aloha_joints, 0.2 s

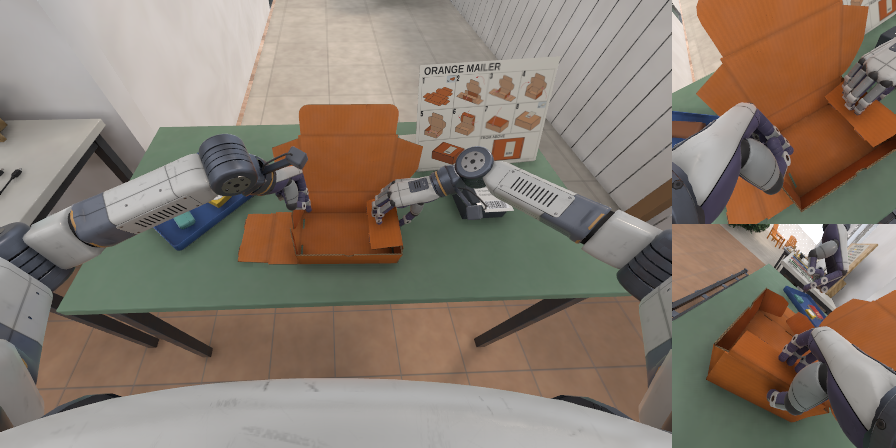R joints 56 47 -71 86 118 -56 -74, 524 -135 855, 0 27 -96, -1 96 27, 44, tips 15 17 124, 21 75 125, 4 78 125, -12 72 121, -28 74 109. L joints 56 43 -65 118 52 -69 69, 501 67 933, -17 -35 -92, -98 14 12, 0, tips 21 -44 81, 17 -47 124, 6 -43 74, -10 -40 66, -22 -39 60. Torso joints 702. Base. Head 0 55. Camera 122 0 1403, 58 0 -81, 0 -100 0
[0.976, 0.759, -1.129, 2.053, 0.899, -1.212, 1.199, 0.00, 0.021, -0.044, 0.081, 0.017, -0.047, 0.124, 0.006, -0.043, 0.074, -0.010, -0.040, 0.066, -0.022, -0.039, 0.060, 0.977, 0.820, -1.246, 1.497, 2.065, -0.984, -1.288, 0.46, 0.015, 0.017, 0.124, 0.021, 0.075, 0.125, 0.004, 0.078, 0.125, -0.012, 0.072, 0.121, -0.028, 0.074, 0.109, 0.702, 0.000, 0.000, 0.000, 0.003, 0.953]

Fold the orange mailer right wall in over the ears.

[0.936, 0.795, -1.086, 2.082, 0.880, -1.234, 1.353, 0.00, 0.022, -0.044, 0.081, 0.017, -0.048, 0.125, 0.006, -0.043, 0.075, -0.010, -0.040, 0.067, -0.022, -0.039, 0.060, 0.976, 0.818, -1.248, 1.493, 2.064, -0.985, -1.289, 0.45, 0.015, 0.018, 0.124, 0.021, 0.075, 0.126, 0.004, 0.077, 0.125, -0.012, 0.072, 0.121, -0.028, 0.074, 0.109, 0.702, 0.000, 0.000, 0.000, 0.004, 0.953]
